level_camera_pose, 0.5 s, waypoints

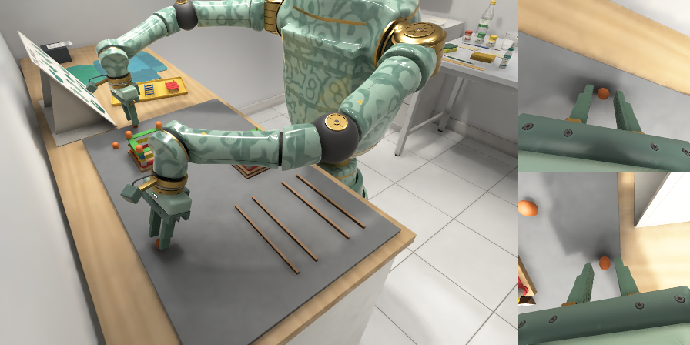R -436 505 923, 0 100 1, -68 -1 74, 33. L -220 509 421, -28 93 -25, -68 -1 73, 33. Base. Camera 550, -1 63 78, 100 2 0
R391626481500600501432499574033 L445627355472593475432499573033 B500500500

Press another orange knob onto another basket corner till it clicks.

R391631481500600501433499574033 L445630355
